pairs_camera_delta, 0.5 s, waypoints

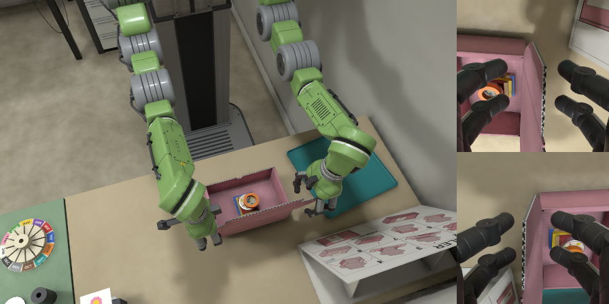R -51 192 884, 14 44 89, -27 -85 46, 32, tips 19 -24 147, 18 24 147, -18 24 147, -18 -25 146. L 212 122 924, -15 52 84, 34 82 -45, 44, tips 19 29 147, 18 -30 147, -18 -30 147, -18 30 146. Base. Camera 1826, 1 -48 -88

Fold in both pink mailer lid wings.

R: position x=+0 y=+0 z=+0 grip=-18 thumb thumb_x=+0 thumb_y=+10 thumb_z=+0 index index_x=+0 index_y=-9 index_z=+0 middle middle_x=+0 middle_y=-9 middle_z=+0 ring ring_x=+0 ring_y=+7 ring_z=+0 | L: position x=+0 y=+0 z=+0 rotation rx=+0.1 ry=+0.0 rz=+0.0 grip=-18 thumb thumb_x=+0 thumb_y=-10 thumb_z=+0 index index_x=+0 index_y=+9 index_z=+0 middle middle_x=+0 middle_y=+9 middle_z=+0 ring ring_x=+0 ring_y=-9 ring_z=+0 | base forward=+0 left=+0 turn_left=+0.0
